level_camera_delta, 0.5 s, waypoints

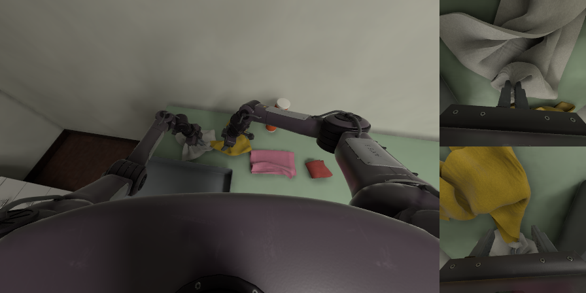R 26 702 392, -30 95 6, -15 1 -99, 70. L -104 741 414, 36 93 2, 17 -9 98, 6. Base. Head 0 62. Camera 782, 0 89 47, 100 0 0

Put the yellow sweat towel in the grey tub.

R496507505499501499510 L500501499500500500494 B500500500
